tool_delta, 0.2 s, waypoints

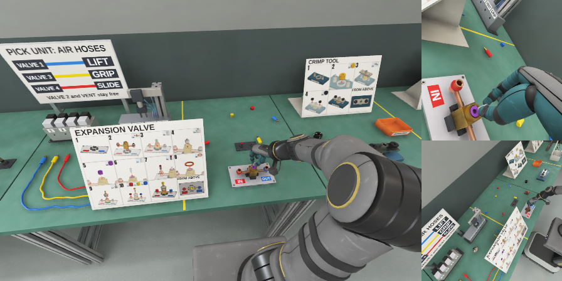R 169 566 425, -4 100 5, -61 -6 79, 0, tips 12 30 104, 14 46 105, 5 37 60. Base. Camera 656, 0 72 69, 100 0 0

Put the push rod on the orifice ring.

R500498504t500502499i500497499m500500500 B500500500
